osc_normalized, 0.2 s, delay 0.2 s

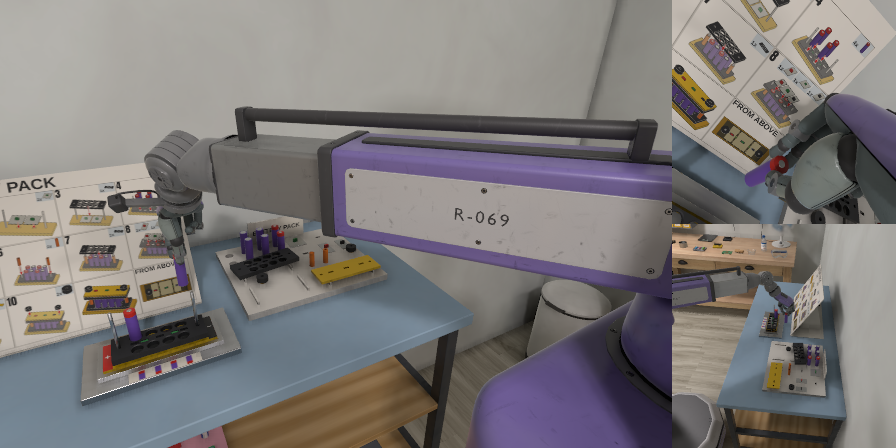R 682 339 960, 1 0 -100, 100 -3 1, 10, tips 15 36 122, 24 61 122, 6 61 123, -8 28 65, -17 31 57. Base. Camera -9 409 1317, 79 -45 -42, -50 -87 0

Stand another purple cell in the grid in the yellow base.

[-0.112, 0.087, -0.098, 0.000, 0.000, 0.000, 1.00, 0.000, 0.000, 0.000, 0.000, 0.000, 0.000, 0.000, 0.000, 0.000, 0.000, 0.000, 0.000, 0.000, 0.000, 0.000, 0.000, 0.000, 0.000]
